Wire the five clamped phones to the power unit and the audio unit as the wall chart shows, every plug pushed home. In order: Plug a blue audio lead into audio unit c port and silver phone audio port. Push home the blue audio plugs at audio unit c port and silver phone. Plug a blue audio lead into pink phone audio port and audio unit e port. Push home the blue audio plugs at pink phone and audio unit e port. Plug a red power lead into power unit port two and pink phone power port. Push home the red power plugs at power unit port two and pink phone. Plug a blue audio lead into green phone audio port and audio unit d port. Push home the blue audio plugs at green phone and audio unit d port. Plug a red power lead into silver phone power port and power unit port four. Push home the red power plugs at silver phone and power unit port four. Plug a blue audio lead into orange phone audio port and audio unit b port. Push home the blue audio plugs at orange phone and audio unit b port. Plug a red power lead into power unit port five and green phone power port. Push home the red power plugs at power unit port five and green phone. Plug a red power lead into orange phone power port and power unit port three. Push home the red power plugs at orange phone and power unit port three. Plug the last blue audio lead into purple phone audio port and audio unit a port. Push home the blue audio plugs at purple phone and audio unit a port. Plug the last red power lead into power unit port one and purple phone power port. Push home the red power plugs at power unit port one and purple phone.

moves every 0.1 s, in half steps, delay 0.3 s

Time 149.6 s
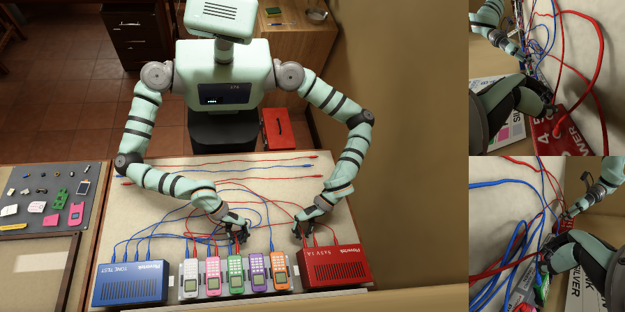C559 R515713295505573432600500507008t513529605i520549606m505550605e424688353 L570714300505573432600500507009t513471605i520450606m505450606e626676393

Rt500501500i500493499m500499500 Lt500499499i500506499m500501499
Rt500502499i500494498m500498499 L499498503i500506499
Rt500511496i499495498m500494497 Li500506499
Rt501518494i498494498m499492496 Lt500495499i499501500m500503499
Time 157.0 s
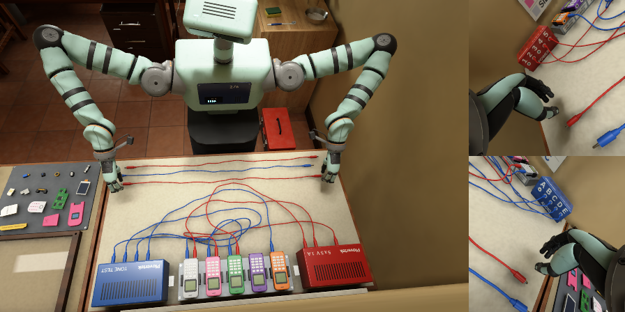C559 R412708343501600499507499400018t512524604i520555605m505554605e377622417 L596708353500600500493500600018t513476604i520445605m505445605e631629432

hold
hold
B499500500
B492500500
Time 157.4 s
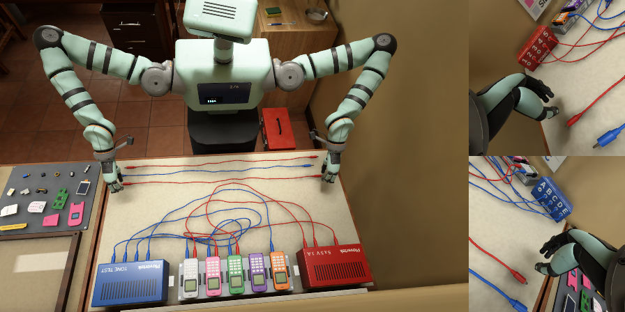C559 R412708342501600499507499400018t512524604i520555605m505554605e376622417 L596708353500600500493500600018t513476604i520445605m505445605e631629432

B483501500
B480501500
B488500500
hold
hold
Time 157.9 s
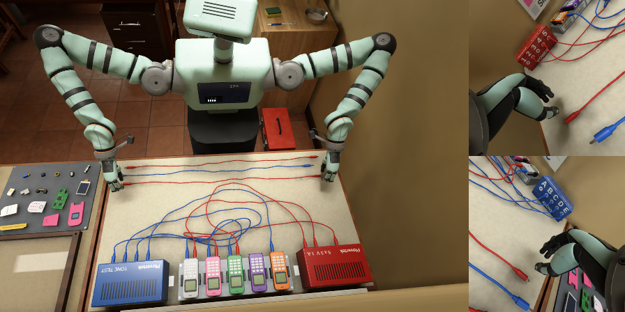C559 R412708346501600500507500400018t512524604i520555605m505554605e377622424 L596708357500600501493499600018t513476604i520445605m505445605e631629438

hold
hold
hold
hold
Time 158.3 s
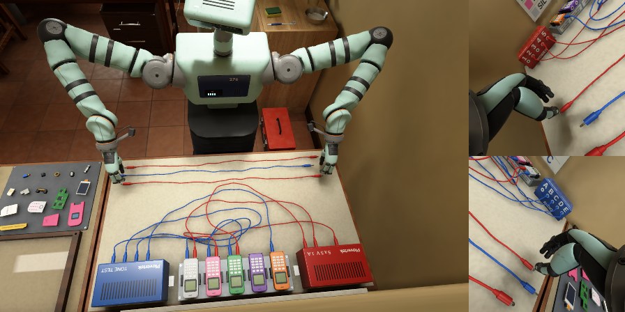C559 R412708349501600500508500400018t512524604i520555605m505554605e376623424 L596708360500600501493499600018t513476604i520445605m505445605e631630438

hold
hold
hold
R500520500 L500520500500502500500
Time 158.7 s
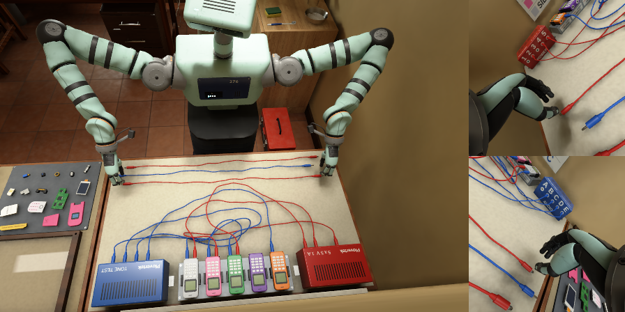C559 R412708350501600499507499400018t512524604i520555605m505554605e376622424 L596708361500600500493500600018t513476604i520445605m505445605e631629439

R501540502500502500500 L500540500
R501548502 L500548500498502501500
R501548502501502502500 L500548500
R499540503 L500540500499502498500
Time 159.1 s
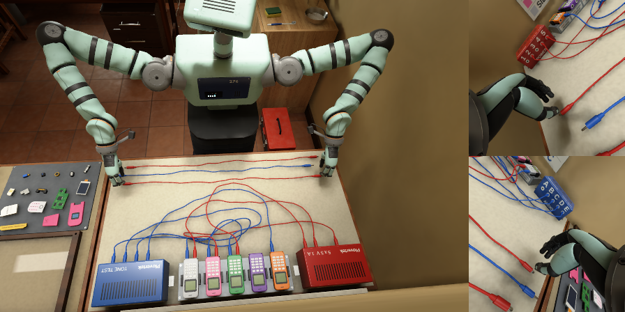C559 R412711349501600500507500400018t512524604i520555605m505554605e374626422 L596711360500600501494499600018t513476604i520445605m505445605e632632436

R499526503 L501528502
R501512502 L501512502500500500500
hold
hold
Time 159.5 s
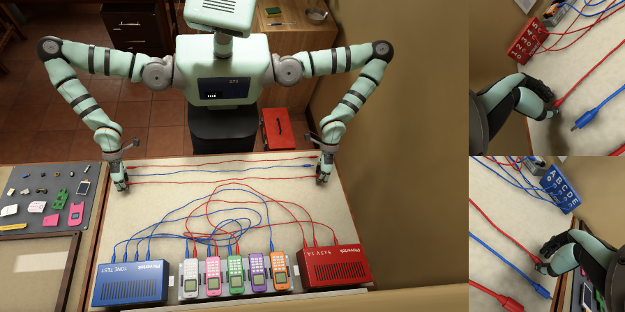C559 R412721349500600500506500400018t512524604i520555605m505554605e372633417 L596721359500600500495500600018t513476604i520445605m505445605e634638433

Rt500504500i500495500m500495500 Lt500496500i500505500m500504500
R500500500 L501500502
Ri500495500m500495500 Li500506500m501504500
R499500503t500505500i500494500m500495500 L499500503t500496500i499507499m501504500
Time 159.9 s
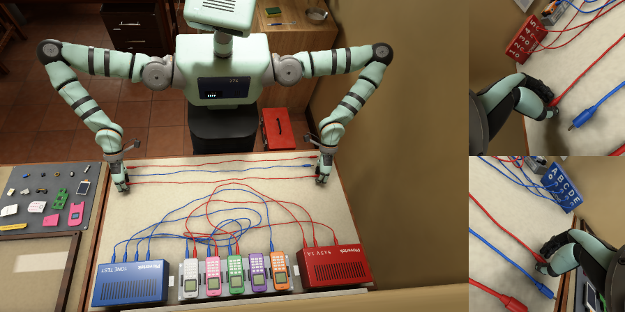C559 R412722349500600500506500400017t512525604i520555605m505554605e372634417 L596722359500600500495500600018t513476604i520445605m505445605e634639432

Ri500494500m500495500 Lt500496500i499508499m500504500
Rt500499500i499493499m499500500 Lt500496500i499507499m500502500
Ri499493499m500501499 Lt500498499i500502499
Rt501508498i499495498m500496498 Lt501492497i499505498m500504498
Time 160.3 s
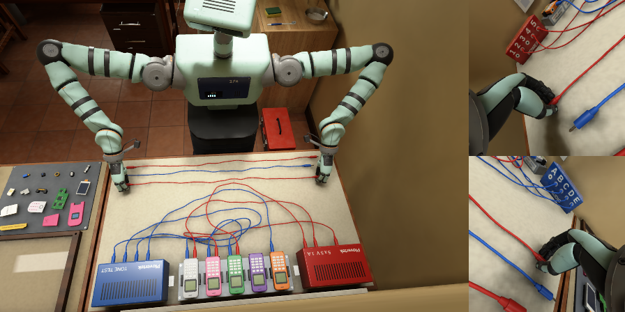C559 R412722348500600500506500400009t512528605i521551606m506549606e372633417 L596722359500600500495500600009t513471604i520450606m506450605e634638432

Rt502516495i498494497m500493497 Lt501486495i498507497m499506497
Rt502520493i498492496m499491496 Lt502484494i498508497m499507497
Rm499492497 Li498509497m499507497
Rt502517494
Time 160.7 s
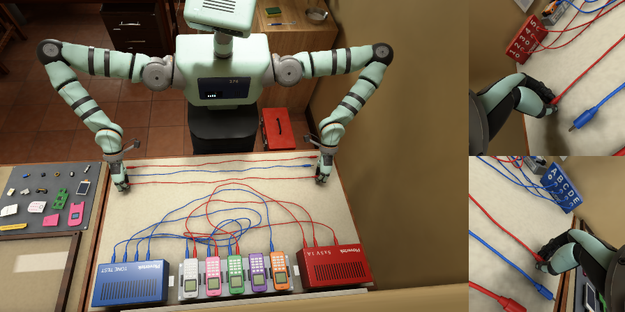C559 R412722348500600500506500400007t512528605i521547606m506548605e372633417 L596722359500600500495500600006t513470604i520451606m506451605e634638432

R499496503 L501496502m500508497
R499480503 L501478502
R501458502 L499458503
R502444504 L500444504
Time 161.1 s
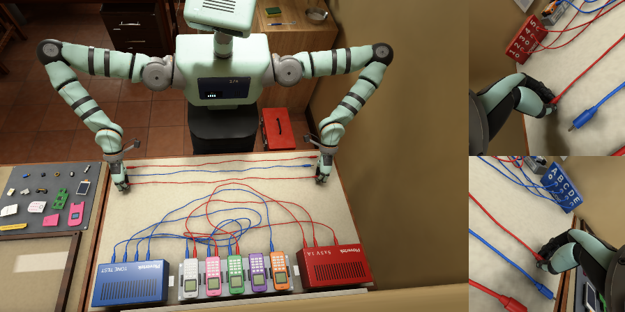C559 R412722349500600500506500400005t512529604i521547605m505548605e372633417 L596722359500600500495500600005t513469604i520451606m505451605e634638433

R499440503 L502440504
R499446503 L501446502
R501456502 L500456500
R500474500 L500474500
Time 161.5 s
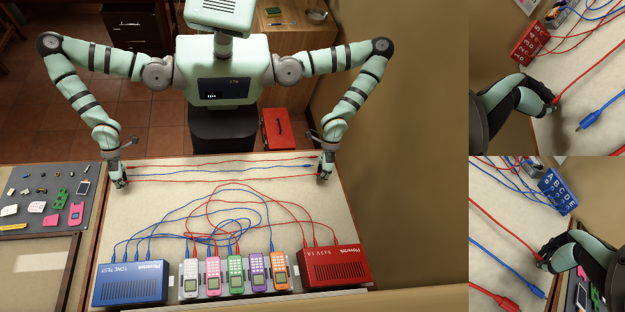C559 R412713349500600500506500400005t512529604i521547605m505547605e375625422 L596713359500600500495500600005t513469604i520451606m506452605e632631437

Rm499491496
hold
hold
hold
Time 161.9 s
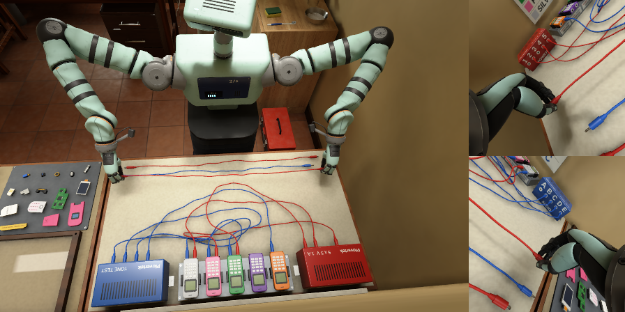C559 R412705349500600500506500400005t512529604i521547605m505547605e377621424 L596705359500600500495500600005t513469604i520451606m506452605e630628439

hold
hold
R500496504 L503498503
hold
L501498502
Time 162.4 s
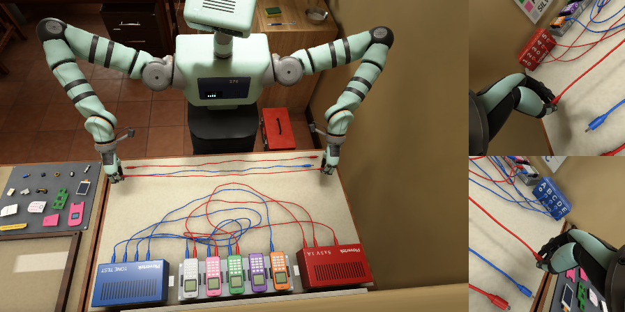C559 R412706349500600500506500400005t512529604i521547605m504547605e377621424 L596706359500600500495500600005t513469604i520451606m506452605e630628439

R501498502
hold
hold
hold
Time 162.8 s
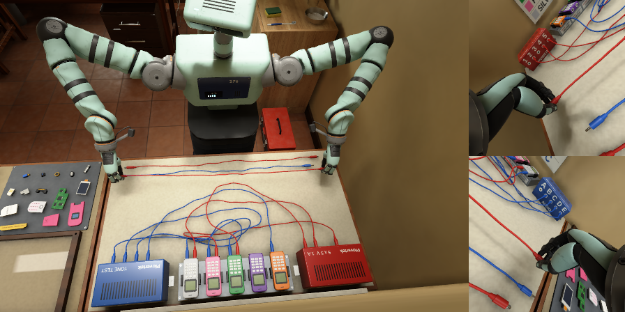C559 R412705349500600500506500400005t512529604i521547605m504547605e377621425 L597706359500600500495500600005t513469604i520451606m506452605e630628439

Lt501485495m499507496
B504500500
B516500501
B531501501
B540501502
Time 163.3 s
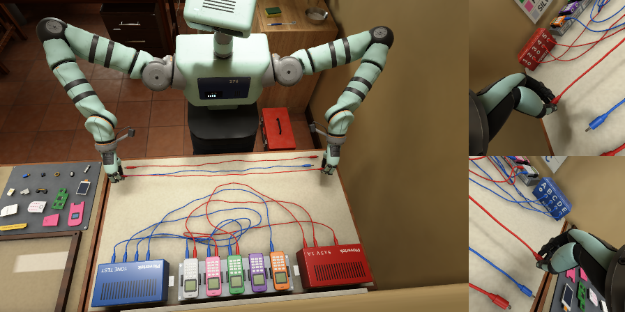C559 R412705349500600500506500400005t512529604i521547605m504547605e377621424 L597705359500600500495500600005t513470604i520452606m506452605e630628439

Ri498493498m500491495 B540501502
L500500496 B530501501
B514501500
hold
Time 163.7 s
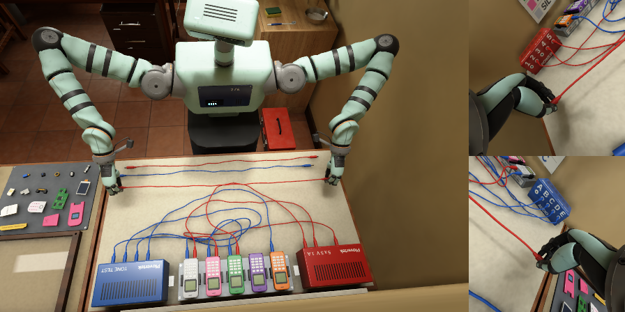C559 R414706331500600501507501400005t512529604i521547606m504547605e378622408 L599706343500600500495500600005t513470604i520452606m505452605e632628424

hold
hold
hold
hold
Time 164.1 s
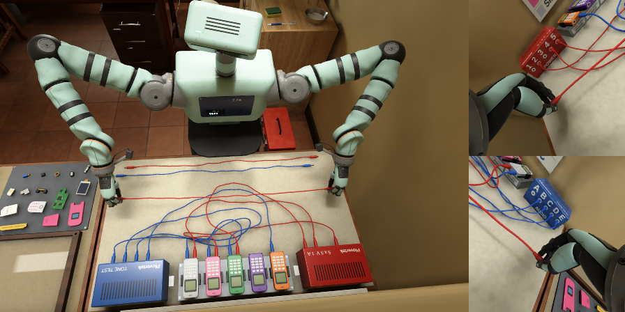C559 R414705330500600499507499400005t513529604i520548606m504546605e380620405 L599705342500600499495501600005t513470604i520452606m505452605e632627421

Rt500517494
hold
hold
hold
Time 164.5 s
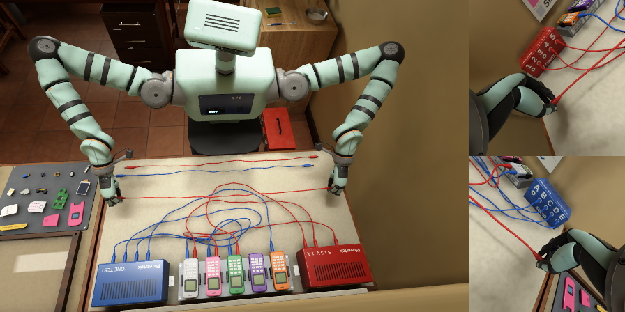C559 R415706328500600501507501400005t512529604i520548606m504546605e379621404 L599706339500600501495499600005t513470604i520452606m505452605e632628420

hold
R535498491500488500500 L498498490500512500500
R573498487500476500500 L495496483500524500500
R590498486500470500500 L491496480500528500500
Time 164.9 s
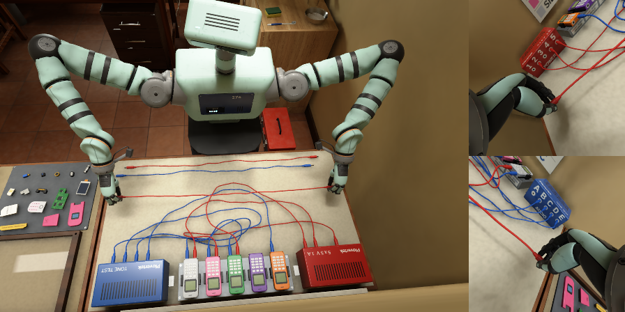C559 R414705329500600500507500400005t512529605i520548606m504546605e379621404 L599706341500600500495500600005t513470604i520452606m505452605e632628420

R596496485500466500500 L491496478498532501500
R600496486499466498500 L491496478498532501500
R600496486499466498500 L491496478500532500500
R600496484499466498500 L491496478500534500500
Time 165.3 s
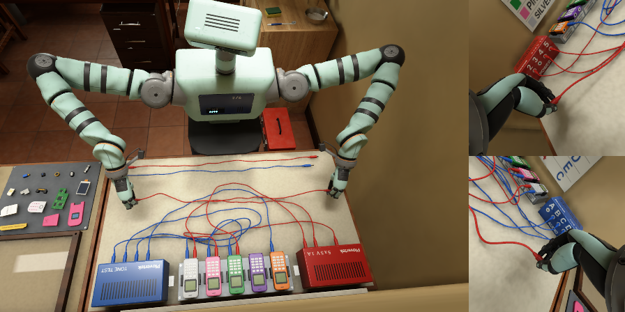C559 R433705325499600500528501404005t512529605i520547606m504546605e374635393 L597705336500600500516500599005t513470604i520452606m505452605e634631418

R600496484499466498500 L491498478500534500500
R600496486500466500500 L493498479500532500500
R600496486500466500500e555554409 L493496479500532500500
R598496485499466498500 L491496478498534501500t500485494i499508497
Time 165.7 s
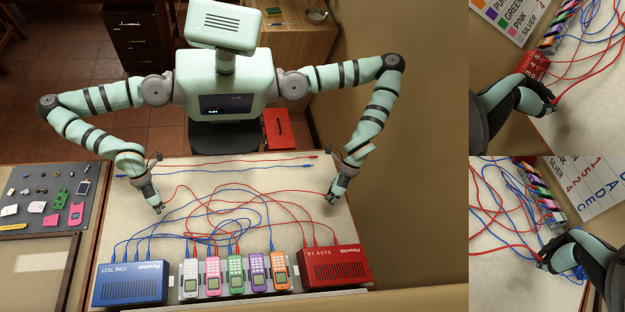C559 R455705321500600500552500415005t512529605i520547606m504546605e377657374 L595705330500600500540500592005t513470604i520452606m505452605e635636413

R598496485499468498500 L489496479498534501500
R599496486499468498500 L489496479499532498500
R599496486497466499500 L491496478499532498500
R598498485499466498500 L491494478498534501500
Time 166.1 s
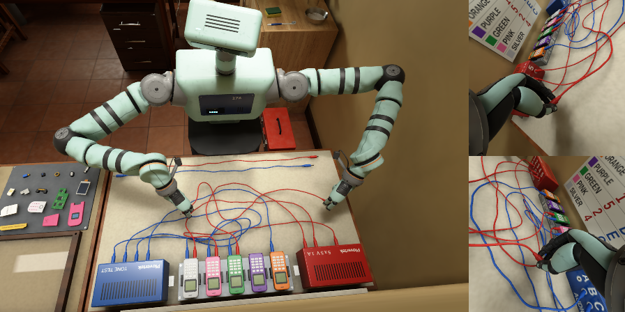C559 R478705317500600501572501431005t512529605i520547606m504546605e390667355 L593705325499600500562500578005t512470604i520452605m505452605e636642407

R598498485499466498500 L489494479498534501500
R596496485499468498500 L489496479500532500500
R595496484499468498500 L491496478500532500500
R595496484499468498500 L491496478499532498500
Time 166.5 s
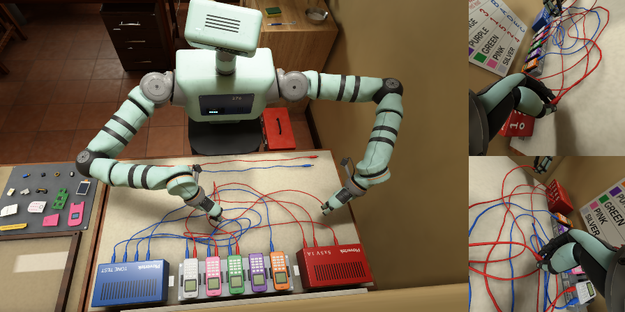C559 R500705313499600500588501453005t512529605i520547606m504546605e409672341 L591705319500600500580501560005t511470604i520452605m506451605e636650399

R595496484499468498500 L489496479499532498500t502485494i498507497
R597496483499466498500 L489496479500532500500
R597496483498466496500 L489496479500532500500
R594498480498468496500 L487500475499532498500
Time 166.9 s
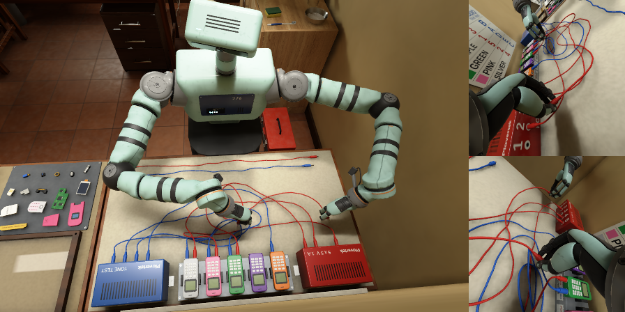C559 R523705310499600501597501477005t512529605i520547606m504546605e431673333 L589705314500600500593500538005t511470604i520452605m506451605e634656390

R588502476499472498500 L489504470499530498500e470518443
R562518467499480498500 L494518461500522500500e465522443
R534532457498490496500 L497530456500514500500e462528447
R511530454 L497524458
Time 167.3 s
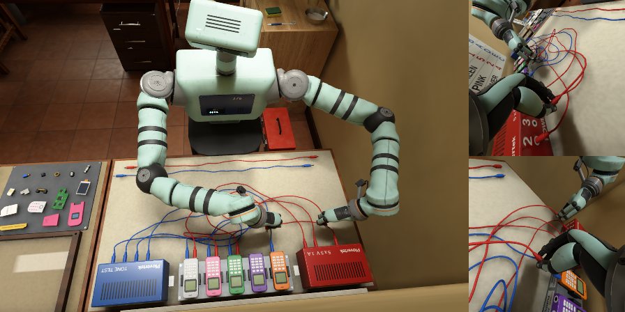C559 R544705305499600501600501502005t512529605i520547606m504546605e457672333 L587706308500600500599500514005t512469604i520452605m506451605e629661379

R500516459497500499500 L499512466
R496504476 L499502483
L499498498
R494496502 Lt503485495
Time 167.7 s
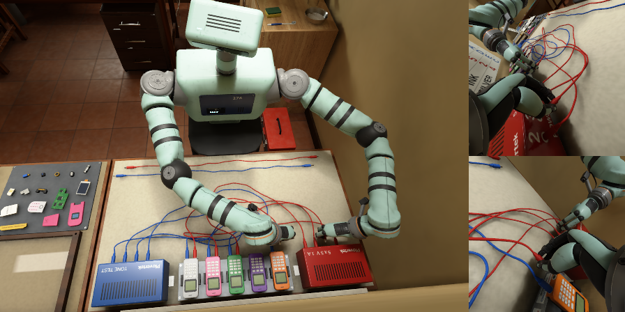C559 R550711295500600501600500508005t512529605i520547606m504546605e470671336 L587711298499600501600501507005t512469604i520452605m506451605e622665369

hold
hold
hold
L496496502
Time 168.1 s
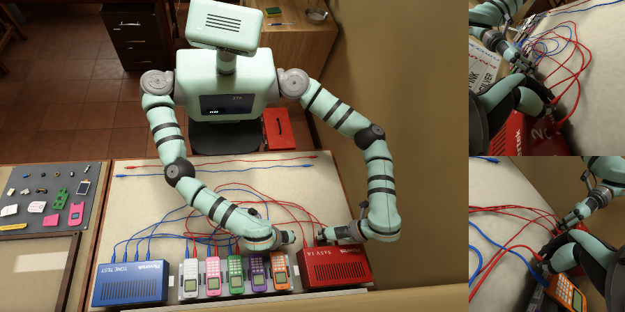C559 R550712295500600500600500508005t512529605i520547606m504546605e470671336 L588712297500600500600500508005t512470604i520452605m505452605e621666368

R494496502 L496494502
hold
hold
hold
R497496497 L500498496
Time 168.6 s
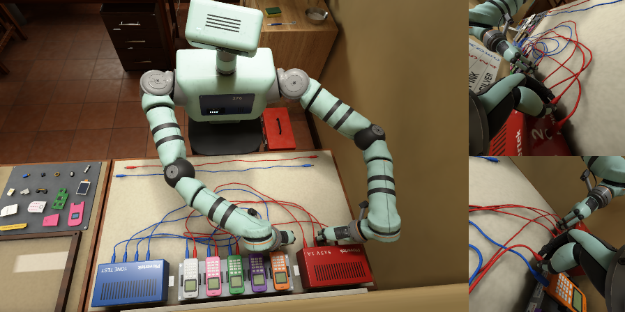C559 R549712294500600500600500508005t512529605i520547606m504546605e470671336 L587711297500600500600500508005t512470604i520452605m505452605e621666368

R496498491500498500500 L503498488
R497498488t500517494 L501496487
R498496490 L500496489
R496496495 L500496494
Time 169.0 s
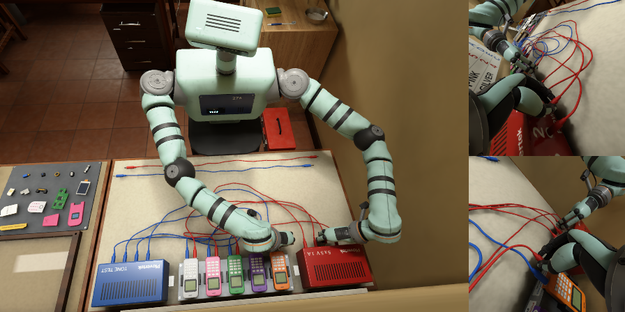C559 R549712293500600500600500508005t512529605i520547606m504546605e471670336 L588712296500600500600500508005t512470604i520452605m505452605e620666367

hold
R497498497 L498498496500498500500
hold
hold
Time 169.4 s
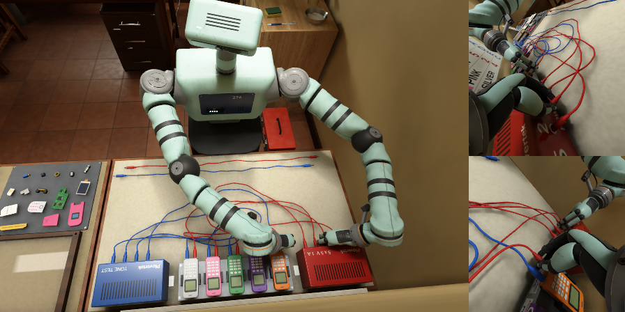C559 R549712292500600500600500509005t512530605i520547606m504547605e474669337 L588711294500600500600500508005t513469604i520451605m506451605e618666365

R495498498 L501498497
R494498496 L503498497
hold
R498496494t499516494m500490494 L498498496t500486494
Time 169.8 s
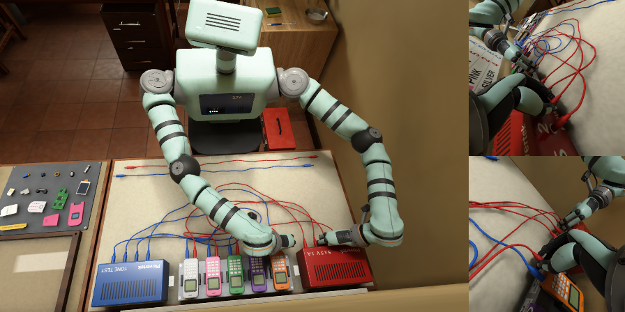C559 R549712292500600500600500509005t512530605i520547606m504547605e474669337 L588711294500600500600500508005t514469604i520451605m506451605e618666365

R498498494 L498500494
R496500495
L500498496
hold
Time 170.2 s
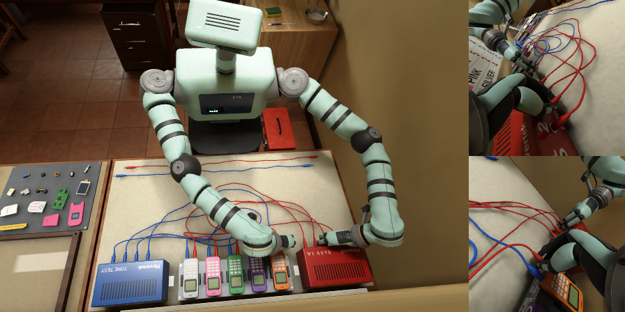C559 R549712291500600500600500509005t512530605i520548606m504546605e475669337 L588712294499600500600500508005t514469604i520451605m506451605e618666364

R496498495
L500498496
hold
Lt499487495
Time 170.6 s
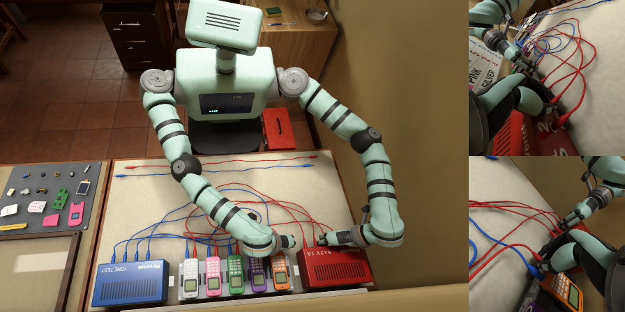C559 R549712291500600500600500509005t513530605i520548606m505547604e475668338 L588712294499600500600500508005t514469604i520451605m506451605e618666364

Rt498512496i499494498m500493497 Lt499490496i499507498m499506497
R496498500t499504499i500498499m500498499 L499498498t500497499i500502499m500502499
R496498502t500499500i500501500m500501500 L498496501t500501500i500499500m500499500
R496498502t500499500m500501500 L496496502t500501500m500499500
R497496503497500499500t500498500i499502500m500502500 L497496503t500501500i499498500m500498500
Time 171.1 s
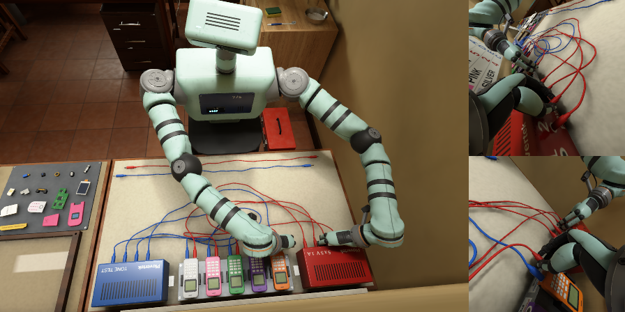C559 R549712291500600500600500509006t512529605i521548606m505547605e475669337 L588712294499600500600500508006t514469604i521450606m506450605e618666364

R497496508488500498500t500498500i499503500m500502500 L498496510488500498500t500502500i500497500m500498500
R495496513478500499500t500496500i500506500m500505500 L497496514477500497500t500503500i500497500m500497500
R495496519471500497500t500496499 L497498519471500497500m500498500
R495498519466500497500t500496499i500503499 L497498519466500497500t499502500
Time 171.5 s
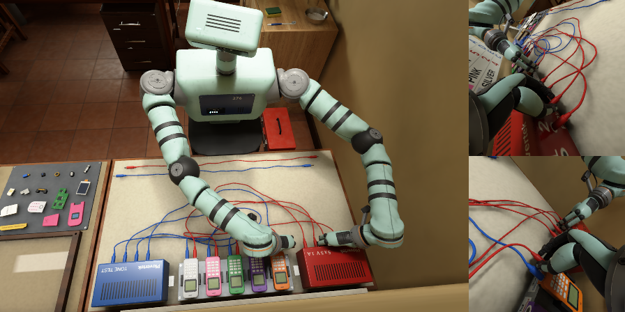C559 R549712291500600496600500509010t513527605i520550606m505549605e471670336 L588712294500600497600500508010t514471604i520448606m506448605e620666367

R494500518465500495500t500495500 L496498517464502498500t499502500
R494500518465500495500 L496500517464502498500
R494502518465502495500 L496500517464500498500e526504550
R494502518466502497500 L496500517464500498500
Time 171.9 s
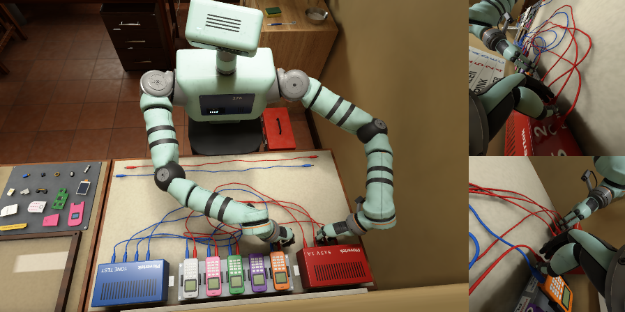C559 R549712294502596471600500508016t513525604i520554605m505554605e460675334 L588712297502596472600500508015t514474604i520446606m506446605e628668378

R496502517464500498500t500497501m501501500 L496500517464500496500
R495500515466500497500 L496500517464500498500
R495500513471500497500t500497501 L495500515469502498500
R496500510475500498500 L497500512475502498500
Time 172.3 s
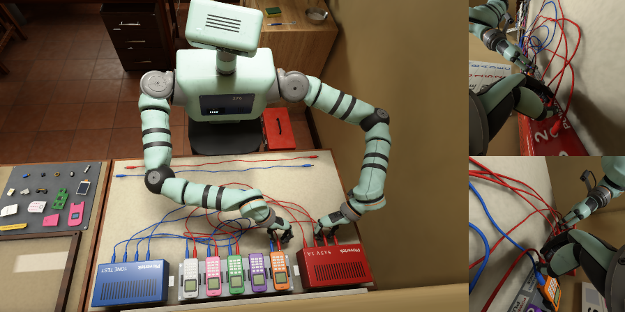C559 R549712296504584446600500508018t512523604i520555605m505554605e453679334 L588712299505584447600499508016t513475604i520446606m506446605e634668390

R497500508486500497500t501499500 L499498507487500499500
hold
Rt502500500
hold
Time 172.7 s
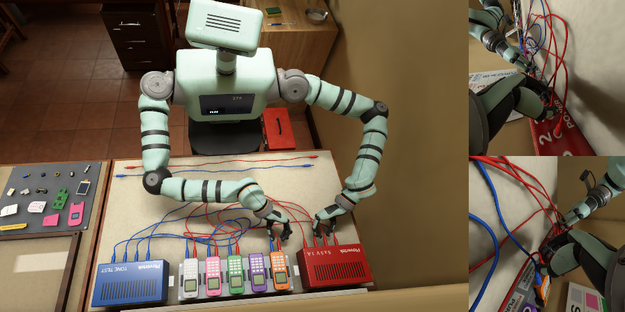C559 R548713298506573432600499508020t511522605i520555605m506555605e451684336 L588712301505573432600500507016t513475604i520446606m506446605e636669397

Rt502502500i500498500m500498500 Lt499498500i500504499m500502500
R499500503498502501500t502505500i500496500m500495500 L497498503t499496500i500506499m500504500
R499502503499502503500t501505500 L497500503i500506500m500504500
R499502503t501504500i500496500m500495500 Lt500496500m500505500
Rt501504500i500496500m500495500 Lt500497500i500504500m500505500
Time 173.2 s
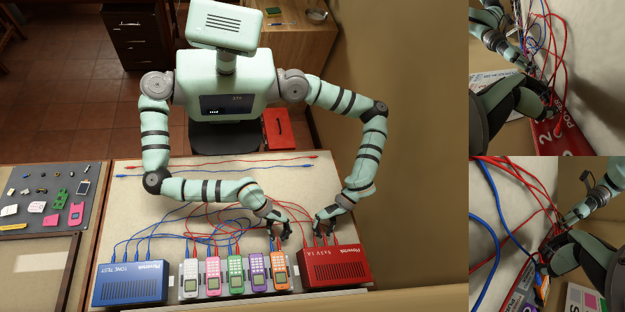C559 R548713298505573432600500507016t512525604i520553605m506553605e451684336 L588713301505573432600500507012t513473604i520449605m506448605e636670397

Rt501504500i500496500m500495500 Lt500497500i500506500m500505500
Rt500504500i500495500m500495500 Lt500497500m500505500
Rt500504500i500495500 Lt500496500m499500500
Rt500499500i500495500m499500500 Lt501494498i499503498m499504498
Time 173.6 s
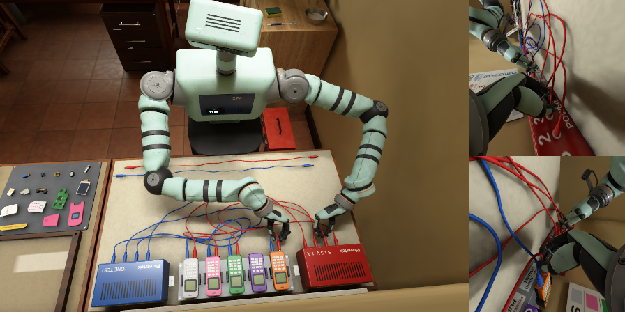C559 R549714298504573432600501507005t512530604i520548605m506547605e452684336 L588713301505573432600500507003t513470604i521454606m506453605e636670397

Ri500495500 Lt501488496i498506498m499507497
Ri500495499 Lt502483494i497508497m499510496
R497496497t500502499i500498499m500498499 L497496499t501490496i498505498m499507497
R496494495t501509498i499498499m500495498 L498498496t500494498i499502499m500505498
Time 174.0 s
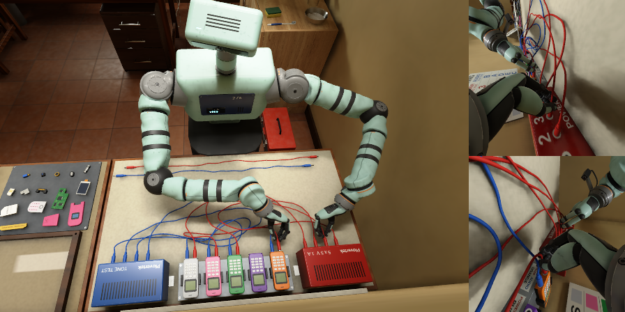C559 R549714298504573432600501507002t513529605i520543606m505546606e452684336 L588713301505573432600500507000t513468604i520458605m505454605e636670397

R497496493t501515495i498496498m500493496 L501498493i499503499
R496498491t501517494i498495498m499491496 L501500491
R496498491t501516494 L501500491t500493498
hold
